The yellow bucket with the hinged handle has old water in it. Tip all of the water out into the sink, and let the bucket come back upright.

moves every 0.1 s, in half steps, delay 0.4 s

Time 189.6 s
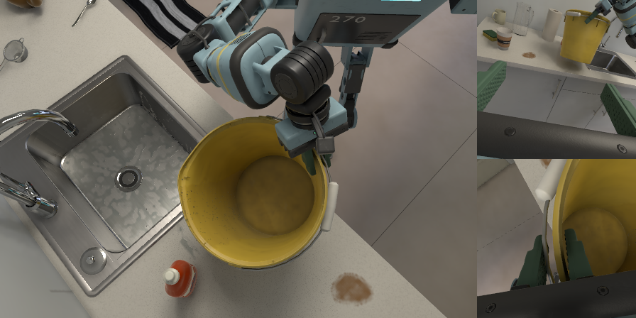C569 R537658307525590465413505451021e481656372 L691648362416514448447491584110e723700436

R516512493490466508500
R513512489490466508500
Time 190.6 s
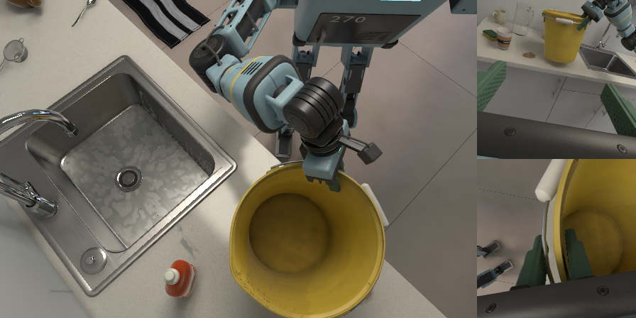C569 R546668302536589473464487408021e487661369 L691648362416514448447491584110e723700436

R500514500499500502500
hold
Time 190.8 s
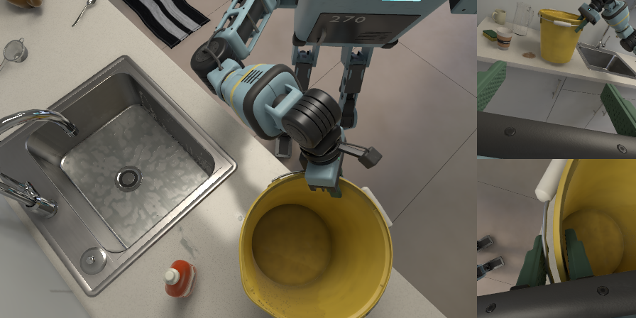C569 R546673300536589473470484406021e486663369 L691648362416514448447491584110e723700436

hold
hold
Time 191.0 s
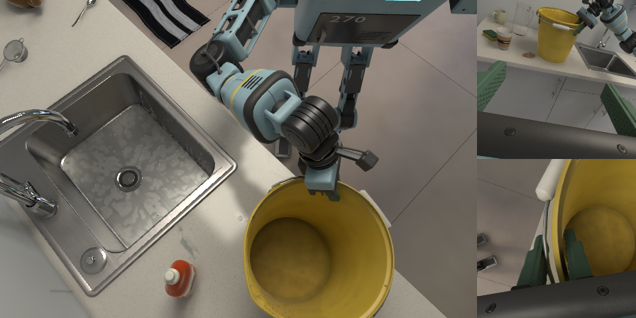C569 R546676300536589471472481406020e485665370 L691648362416514448447491584110e723700436

R501508498504498500522
hold
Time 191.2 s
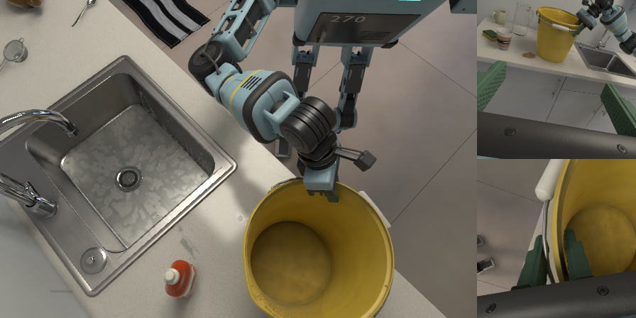C569 R546677300536588470472480406020e485666370 L691648362416513448447491584110e723700436

hold
hold
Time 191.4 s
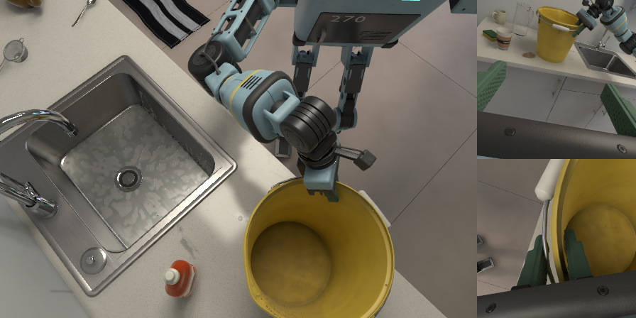C569 R546677300536588470472480406020e485666370 L691648362416513448447491584110e723700436

R498494503
R494484506
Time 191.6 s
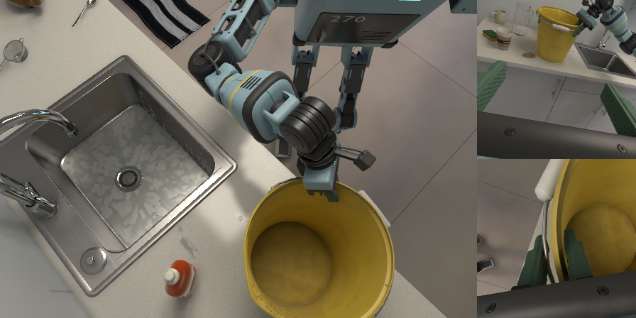C569 R546678300537588471473481406029e485666370 L691648362416513448447491584110e723700436

R490468508500502500508
R485450514
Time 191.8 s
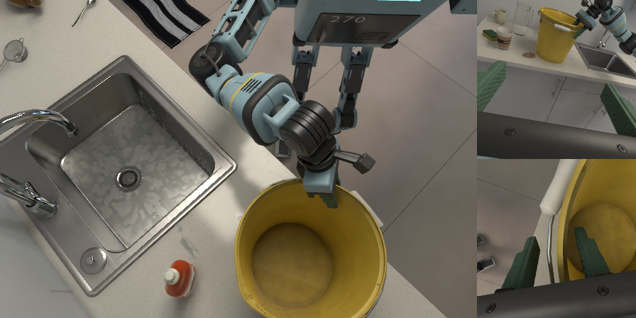C569 R547678300537589472473482406042e485666369 L691648362416514448447491584110e723700436

R479432523500500500519
R474418531
